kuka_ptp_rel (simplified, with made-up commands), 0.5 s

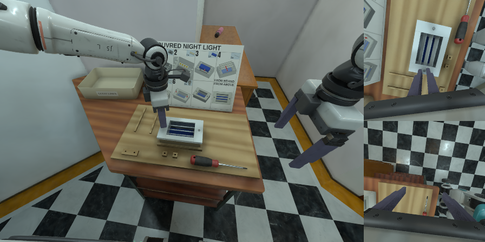R joints 120 63 -113 118 -77 87 -33, 390 -283 959, 0 0 -100, -100 8 0, 123. L joints 112 19 -123 86 -66 67 162, 501 101 892, 0 0 -100, -96 -28 0, 14. Torso joints 332. Base. Head 4 48. Camera 148 5 1299, 67 4 -74, 6 -100 0

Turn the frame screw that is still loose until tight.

L: PTP_REL {A1 -0.91, A2 -0.23, A3 -0.43, A4 -0.05, A5 -0.67, A6 -0.96, A7 0.27}
